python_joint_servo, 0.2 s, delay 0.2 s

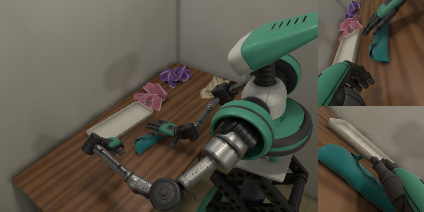R joints 56 7 -90 100 -10 -99 92, 443 101 790, 34 -4 -94, 93 -9 35, 30, tips 56 104 75, 27 143 97, 5 153 102, -18 142 101, -40 123 85. L joints 46 64 -32 84 103 -80 -69, 504 352 867, 2 -1 -100, -26 97 -1, 51, tips 14 -14 124, 21 -79 125, 4 -80 126, -13 -80 122, -28 -82 109. Torso joints 223. Base. Camera -70 814 1708, 46 -63 -62, -83 -56 -4
right.servo_j([0.978, 0.115, -1.566, 1.750, -0.169, -1.724, 1.603])
right.gripper.move(0.030)
right.move_thumb(0.056, 0.104, 0.075)
right.move_index(0.027, 0.143, 0.097)
right.move_middle(0.005, 0.153, 0.102)
right.move_ring(-0.018, 0.142, 0.101)
right.move_little(-0.040, 0.123, 0.085)
left.servo_j([0.801, 1.108, -0.557, 1.459, 1.796, -1.402, -1.202])
left.gripper.move(0.051)
left.move_thumb(0.014, -0.014, 0.124)
left.move_index(0.021, -0.079, 0.125)
left.move_middle(0.004, -0.080, 0.126)
left.move_ring(-0.013, -0.080, 0.122)
left.move_little(-0.028, -0.082, 0.109)
torso.move(0.223)
base.move(0.000, 0.000, 0.000)

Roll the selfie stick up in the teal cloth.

right.servo_j([0.941, 0.147, -1.573, 1.857, -0.187, -1.826, 1.605])
right.move_thumb(0.055, 0.104, 0.074)
right.move_index(0.027, 0.144, 0.097)
right.move_middle(0.005, 0.154, 0.102)
right.move_ring(-0.018, 0.146, 0.096)
right.move_little(-0.040, 0.122, 0.085)
left.servo_j([0.801, 1.107, -0.558, 1.458, 1.795, -1.403, -1.202])
left.move_thumb(0.014, -0.013, 0.124)
left.move_index(0.021, -0.080, 0.125)
left.move_little(-0.027, -0.082, 0.109)
